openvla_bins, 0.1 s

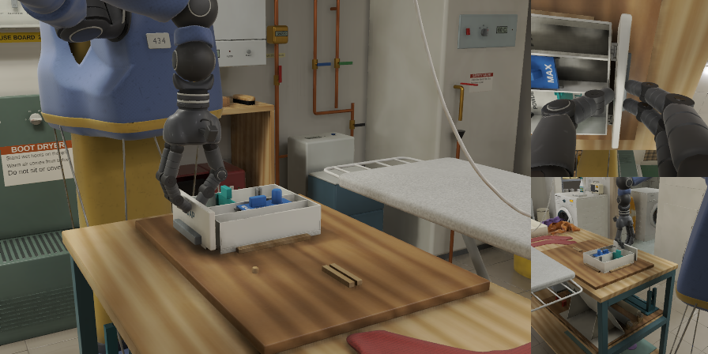R -143 43 1158, -4 97 23, -87 8 -48, 13, tips 0 -19 176, 15 17 178, -15 16 178. Camera 429, -1 -97 -25

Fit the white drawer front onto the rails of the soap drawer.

128 128 128 128 128 128 36 128 130 128 128 128 128 128 127 128
